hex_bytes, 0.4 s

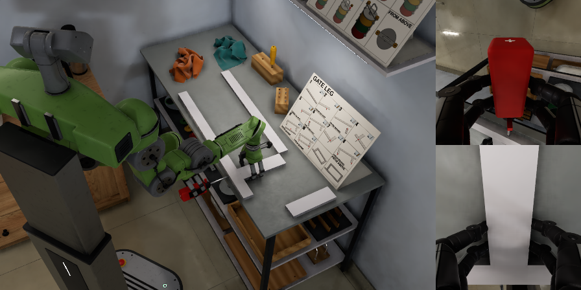R 128 1449 1209, 0 100 0, 45 0 -90, 52, tips 17 -33 144, 18 36 145, -18 35 145, -18 -34 145. L -98 1450 1108, 37 91 -19, -43 35 83, 34, tips 19 26 145, 18 -25 143, -18 -24 143, -18 27 145. Base. Camera 1463, -1 73 68, 100 1 0

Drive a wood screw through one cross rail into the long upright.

80B8087F3800800800B438008008008008008008008008008008008008967FA7DF800800800D8D800800800800800800800800800800800800800800800
